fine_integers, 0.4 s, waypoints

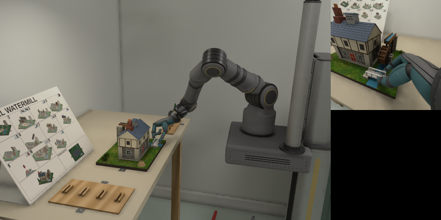R 474 80 30, 0 67 -74, 100 0 1, 4, tips 14 27 104, 14 49 105, 6 37 54. Base. Camera 115 1315 566, 24 -92 -30, -97 -26 1
47445,8049,2977,-17911,-18038,-6931,374,1406,2677,10434,1351,4912,10524,578,3710,5444,0,0,0

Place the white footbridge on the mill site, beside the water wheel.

47443,8040,2940,-17911,-18042,-6925,1002,1418,2177,10445,1366,5416,10524,572,3709,5493,11,-5,0
